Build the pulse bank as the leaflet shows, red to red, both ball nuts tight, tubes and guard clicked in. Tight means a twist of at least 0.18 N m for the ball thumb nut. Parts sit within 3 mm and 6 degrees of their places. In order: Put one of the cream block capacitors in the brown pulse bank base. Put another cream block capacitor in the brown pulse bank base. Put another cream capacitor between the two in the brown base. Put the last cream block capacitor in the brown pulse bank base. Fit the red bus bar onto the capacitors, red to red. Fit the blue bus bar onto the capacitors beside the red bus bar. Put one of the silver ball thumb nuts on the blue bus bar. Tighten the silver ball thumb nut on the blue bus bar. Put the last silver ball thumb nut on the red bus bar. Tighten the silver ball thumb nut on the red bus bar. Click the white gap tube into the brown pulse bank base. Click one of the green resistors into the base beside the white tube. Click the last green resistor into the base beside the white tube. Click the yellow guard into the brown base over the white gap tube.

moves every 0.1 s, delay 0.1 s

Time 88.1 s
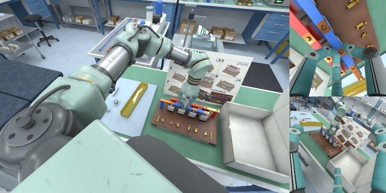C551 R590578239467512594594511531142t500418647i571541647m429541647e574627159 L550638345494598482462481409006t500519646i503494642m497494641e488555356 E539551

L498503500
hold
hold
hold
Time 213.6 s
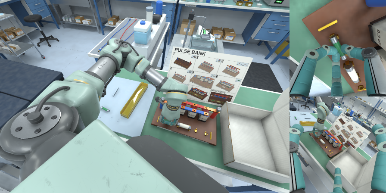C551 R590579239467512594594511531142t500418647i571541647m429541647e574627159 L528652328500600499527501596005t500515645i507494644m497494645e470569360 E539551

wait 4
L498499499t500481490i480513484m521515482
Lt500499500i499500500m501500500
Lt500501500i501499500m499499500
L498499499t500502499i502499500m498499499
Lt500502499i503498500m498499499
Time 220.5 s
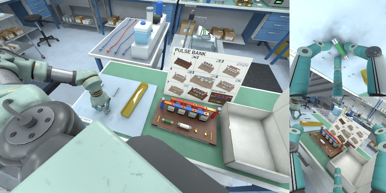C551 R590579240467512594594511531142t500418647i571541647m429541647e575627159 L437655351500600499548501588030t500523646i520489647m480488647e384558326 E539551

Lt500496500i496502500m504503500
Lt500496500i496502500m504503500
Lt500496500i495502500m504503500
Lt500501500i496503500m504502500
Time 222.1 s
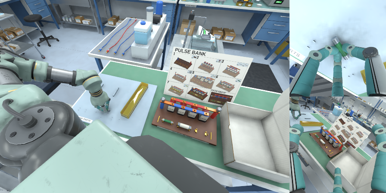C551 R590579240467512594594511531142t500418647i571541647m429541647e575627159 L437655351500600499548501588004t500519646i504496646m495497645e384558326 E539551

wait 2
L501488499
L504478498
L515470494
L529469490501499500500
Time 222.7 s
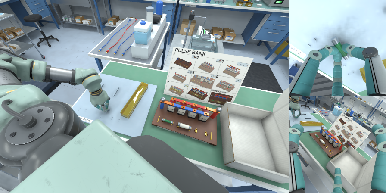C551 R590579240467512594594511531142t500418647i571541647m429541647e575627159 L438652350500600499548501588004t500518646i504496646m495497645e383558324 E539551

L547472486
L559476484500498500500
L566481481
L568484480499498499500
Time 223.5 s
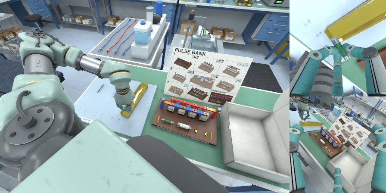C551 R590579240467512594594511531142t500418647i571541647m429541647e575627159 L477638339500600500545500589004t500518646i504496646m495497645e411557349 E539551

L570495479e584503529
L571496479500498499500e584504521
L570498479500498499500e581506513
L570498479500497499500
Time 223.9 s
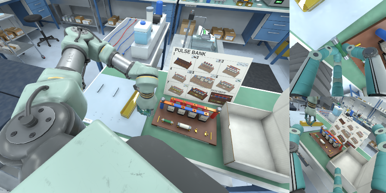C551 R590579239467512594594511531142t500418647i571541647m429541647e575627159 L502636331500600499543501591004t500518646i504496646m495497645e441559360 E539551

L570500480
L569502479500498499500
L569503480500498499500
L569504480500498499500
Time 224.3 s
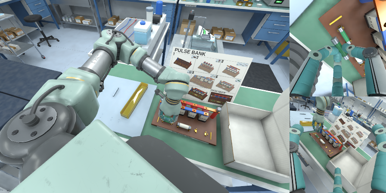C551 R590579239467512594594511531142t500418647i571541647m429541647e574627159 L528637324500600499540501592004t500518646i504496646m495497645e470562361 E539551

L568507480500498499500
L565509480
L558511483500499499500
L549513486500499499500
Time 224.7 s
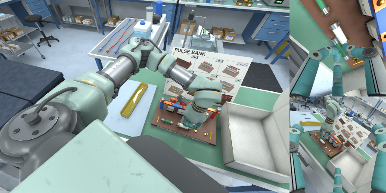C551 R590579239467512594594511531142t500418647i571541647m429541647e574627159 L553640317500600499537501593004t500518646i504496646m495497645e494566353 E539551

L535516490
L523516493
L510512497
hold
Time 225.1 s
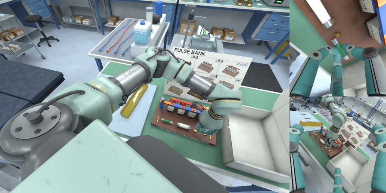C551 R590579239467512594594511531142t500418647i571541647m429541647e574627159 L568645312500600499537501593004t500518646i504496646m495497645e506570345 E539551

L499500500
hold
hold
hold
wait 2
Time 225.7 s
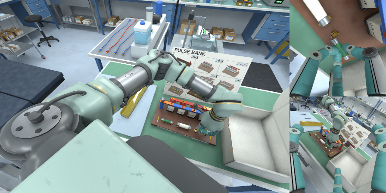C551 R590579239467512594594511531142t500418647i571541647m429541647e574627159 L569647312501600499537501593004t500518646i504496646m495497645e507572345 E539551

L497499501
hold
hold
hold
L499504499
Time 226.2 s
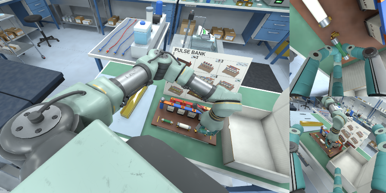C551 R590579239467512594594511531142t500418647i571541647m429541647e574627159 L569647313501600499537501593004t500518646i504496646m495497645e507572345 E539551

L499508498
L499510498
L499507500500499500500
L499505500
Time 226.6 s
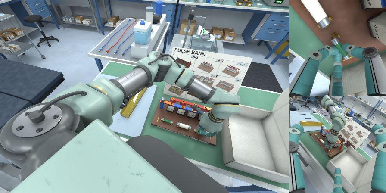C551 R590579239467512594594511531142t500418647i571541647m429541647e574627159 L569650312501600499537501593004t500518646i504496646m495497645e507573344 E539551

L499504500
L498503499
L498504500
L498505500
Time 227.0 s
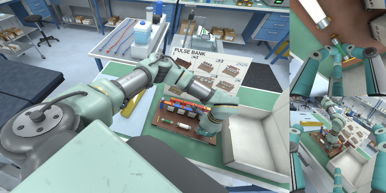C551 R590579239467512594594511531142t500418647i571541647m429541647e574627159 L569651312501600499536501593004t500518646i504496646m495497645e507575344 E539551

L498507500
L498508500
L498510500
L498509500
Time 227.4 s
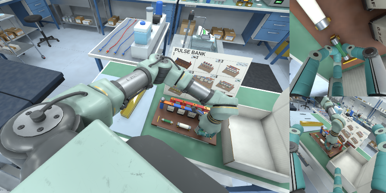C551 R590579240467512594594511531142t500418647i571541647m429541647e574627159 L569653313501600499536500593004t500518646i504496646m495496645e508575344 E539551

L498510500
L498511500
L498510500
L498507500
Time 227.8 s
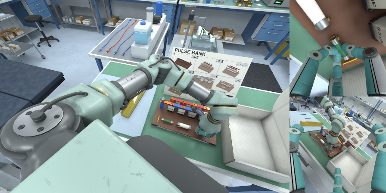C551 R590579240467512594594511531142t500418647i571541647m429541647e575627160 L570653313502600499536500593004t500518645i504496646m495496645e508576344 E539551

L498504500
L498501499
L498498499
hold
hold
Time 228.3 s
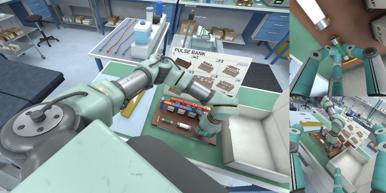C551 R590579240467512594594511531142t500418647i571541647m429541647e574627159 L569653312501600499536500593004t500518646i504496646m495496645e508575343 E539551

hold
Lt500468479i465521462m534520463
L498499500t500482490i483511483m517511484
Lt500500499i507497498m493497499
Lt500506501i517492501m484491501
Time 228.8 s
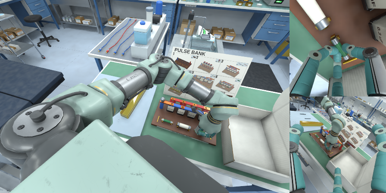C551 R590579239467512594594511531142t500418647i571541647m429541647e574627159 L569653312501600499536501593005t500518646i505496646m495496645e507575343 E539551

L498497499t500507501
Lt500507502i514494503m487494503
L499496500t500503501i506497501
Lt500499500i502499500m498499500
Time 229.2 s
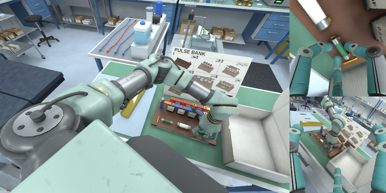C551 R590579239467512594594511531142t500418647i571541647m429541647e574627159 L569652312501600499536501593031t500525647i520489646m480488646e507575344 E539551

L499497500t500499499
hold
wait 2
L498488500
L497476501500499499500t500505500i504497500m495498500
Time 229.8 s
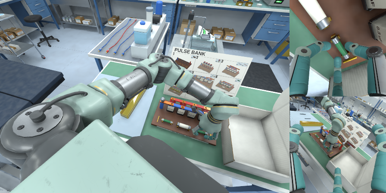C551 R590579239467512594594511531142t500418647i571541647m429541647e574627159 L569652312501600499536501593034t500526646i522488646m479487646e507575344 E539551

L493463506502495496500t500513500i512493500m488493500
L485458512503490492500t500520500i518489500m482490500
L473458524505484486500t500521500i520489500m481489500
L462461534507479480500i514492500m486492500
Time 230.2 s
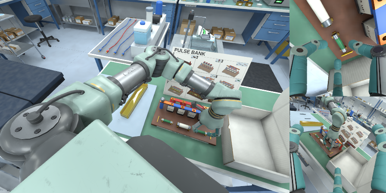C551 R590579239467512594594511531142t500418647i571541647m429541647e573627159 L567641314505600501531498595057t500538646i531482647m469482646e503568348 E539551

L453469540509476477500
L449477541510474476500
L446485540509473478500
L444489540508471480500e427498511
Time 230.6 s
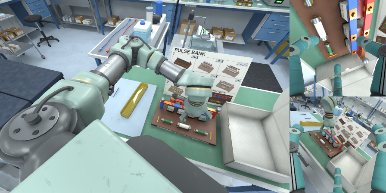C551 R590579239467512594594511531142t500418647i571541647m429541647e574627159 L553629328529594516500483599087t500551646i545474647m455474646e479565359 E539551

L442493541504470485500e435478507
L440495541500469491500e444461504
L439498540494468498500e447466500
L438501538488468504500e447481495
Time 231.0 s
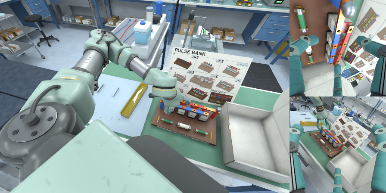C551 R590579239467512594594511531142t500418647i571541647m429541647e574627159 L533627344538586534461481590088t500552646i545474647m455474646e454559362 E539551

L439505536482469508500e447492492
L441506534479472510500e451495490
L441509531477474511500e456498489
L441512529477476510500e461500489
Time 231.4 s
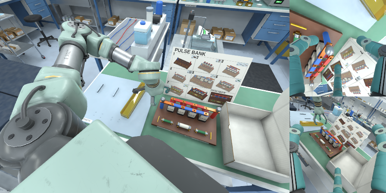C551 R590579239467512594594511531142t500418647i571541647m429541647e574627159 L508629359516595526428493569088t500552646i545474647m455474646e431554358 E539551

L446515525480479508500
L453518520484483506500
L466519514489488505500
L477519509493491503500
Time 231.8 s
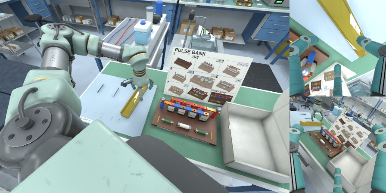C551 R590579239467512594594511531142t500418647i571541647m429541647e575627159 L491634366503600506414500551088t500552646i545474647m455474646e422555355 E539551

L489513504
hold
hold
hold
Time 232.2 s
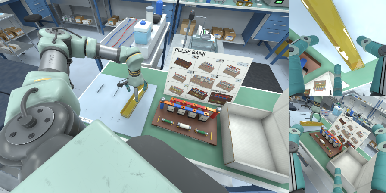C551 R590579239467512594594511531142t500418647i571541647m429541647e575627159 L485639369501600500410501544088t500552646i545474647m455474646e420557354 E539551

hold
hold
L500499499
L501499498
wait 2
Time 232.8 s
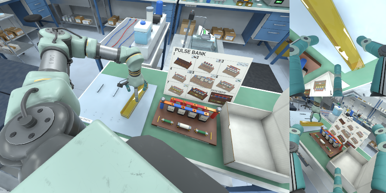C551 R590579239467512594594511531142t500418647i571541647m429541647e575627159 L485639369501600500410500544088t500552646i545474647m455474646e420557354 E539551

hold
L499506499
L499513499
L499520498500499501500
L500521499
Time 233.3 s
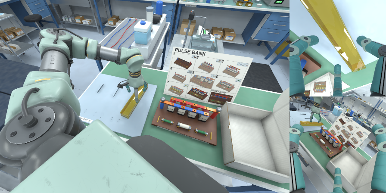C551 R590579239467512594594511531142t500418647i571541647m429541647e575627159 L485642369500600500410500544088t500552646i545474647m455474646e420558354 E539551

L500519498
L500515499500500500500
L499510499
L499507499
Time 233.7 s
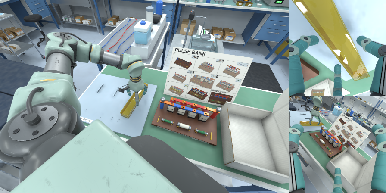C551 R590579239467512594594511531142t500418647i571541647m429541647e575627159 L485649368499600500410500543088t500552646i545474647m455474646e422561355 E539551

hold
hold
hold
Lt500495500i496502500m504503500
hold
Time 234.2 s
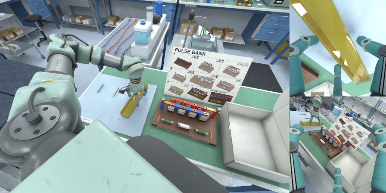C551 R590579239467512594594511531142t500418647i571541647m429541647e575627159 L485651368500600500410500544088t500552646i545474647m455474646e423562355 E539551

Lt500495500i496502500m505503500
Lt500495500i496502500m505502500
Li496502500m504502500
Lt500497500i496502500m504502500
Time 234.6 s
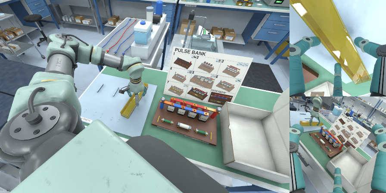C551 R590579239467512594594511531142t500418647i571541647m429541647e575627159 L485651368500600500410500544077t500546646i541476647m460477646e423562355 E539551

Lt500491499i489507498m511506498
Lt500485497i481511495m519511495
Lt500482495i479513493m521513493
Lt500482495i484512495m515512495
